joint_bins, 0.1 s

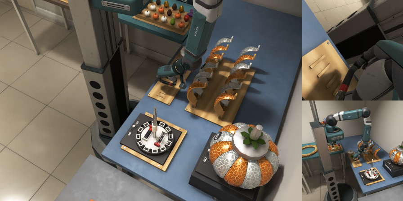R joints 24 75 111 32 157, 267 -92 48, 5 24 -97, -99 10 -3, 29, tips 15 16 124, 15 76 126, 6 44 65. Torso joints 935. Base. Camera 454 -894 978, -19 58 -79, 95 31 0

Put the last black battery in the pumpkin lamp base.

139 126 128 129 93 39 128 128 128 128 128 128 128 128 128 128 128 128 128
